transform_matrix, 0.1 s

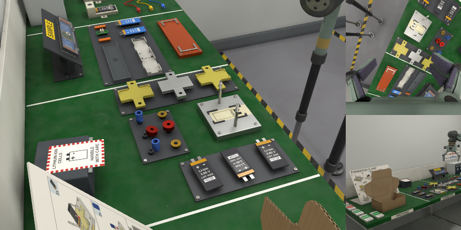R 550 148 275, 1 9 -100, 77 64 6, 120. Base. Camera 759 946 589, -6 -76 -65, -99 11 -3
matrix: -0.644 0.765 0.006 0.550 0.763 0.641 0.087 0.148 0.062 0.061 -0.996 0.275; gripper: 0.120
base: 0.000 0.000 0.000

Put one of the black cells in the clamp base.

matrix: -0.641 0.767 0.011 0.549 0.765 0.638 0.089 0.151 0.061 0.065 -0.996 0.274
